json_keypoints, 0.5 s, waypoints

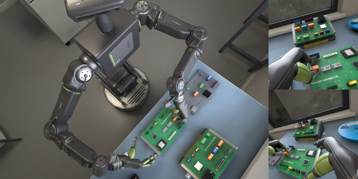R 497 -282 104, -2 85 -53, 100 3 1, 96, tips 15 -12 123, 21 106 124, 4 106 125, -13 107 122, -28 104 102. L 527 -63 60, 5 -42 -91, -100 -8 -1, 0, tips 16 -36 123, 16 -56 125, 6 -45 63, -10 -42 56, -22 -42 51. Base. Camera 433 -226 842, -23 17 -96, 74 67 -6
{"right": {"points": [499.0, -384.2, 167.3, 438.9, -283.6, 103.9, 554.9, -280.6, 104.7], "thumb": [14.9, -12.0, 123.1], "index": [21.1, 105.6, 124.2], "middle": [4.0, 106.3, 125.3], "ring": [-12.5, 106.7, 121.6], "little": [-28.1, 104.4, 102.2]}, "left": {"points": [521.7, -12.8, 168.4, 517.3, -64.0, 59.5, 537.3, -62.3, 59.8], "thumb": [15.6, -35.7, 123.0], "index": [16.2, -56.4, 124.9], "middle": [6.5, -45.3, 62.8], "ring": [-9.9, -42.4, 55.9], "little": [-21.7, -41.6, 51.2]}, "base": [0.0, 0.0, 0.000]}

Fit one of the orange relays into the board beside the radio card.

{"right": {"points": [499.4, -384.3, 167.1, 439.2, -283.7, 103.7, 555.2, -280.7, 104.4]}, "left": {"points": [519.2, -12.3, 150.0, 513.8, -62.6, 40.8, 533.7, -61.0, 40.8], "thumb": [20.2, -72.5, 102.8], "index": [24.5, -19.7, 101.5], "middle": [6.5, -45.2, 62.7], "ring": [-10.4, -42.0, 56.4], "little": [-21.0, -40.8, 51.9]}, "base": [-0.3, 0.0, 0.000]}
